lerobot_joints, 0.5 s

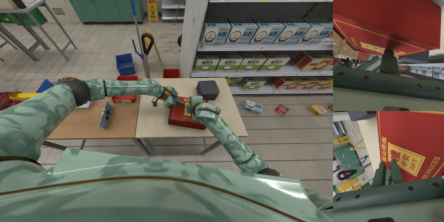R joints 16 18 -42 113 23 -84 -33, 465 -80 938, 68 18 -71, -68 -20 -70, 14. L joints 66 24 -96 79 114 -31 136, 479 -34 919, 10 -76 -64, 99 13 1, 0. Torso joints 428. Base. Camera 105 8 1449, 51 6 -86, 13 -99 0
{"right_j1.pos": 16.2, "right_j2.pos": 18.4, "right_j3.pos": -42.5, "right_j4.pos": 113.2, "right_j5.pos": 23.3, "right_j6.pos": -84.5, "right_j7.pos": -32.9, "right_grip.pos": 13, "left_j1.pos": 65.5, "left_j2.pos": 23.8, "left_j3.pos": -96.0, "left_j4.pos": 78.6, "left_j5.pos": 114.2, "left_j6.pos": -30.7, "left_j7.pos": 136.4, "left_grip.pos": 0, "t1.pos": 428.0, "forward.pos": 0.0, "left.pos": 0.0, "turn_left.pos": 0.0}

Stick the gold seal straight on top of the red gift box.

{"right_j1.pos": 20.8, "right_j2.pos": 17.8, "right_j3.pos": -42.9, "right_j4.pos": 103.4, "right_j5.pos": 23.4, "right_j6.pos": -76.8, "right_j7.pos": -35.7, "right_grip.pos": 13, "left_j1.pos": 63.8, "left_j2.pos": 23.0, "left_j3.pos": -94.9, "left_j4.pos": 76.3, "left_j5.pos": 115.0, "left_j6.pos": -31.1, "left_j7.pos": 134.1, "left_grip.pos": 0, "t1.pos": 427.8, "forward.pos": 0.1, "left.pos": -0.3, "turn_left.pos": 0.0}
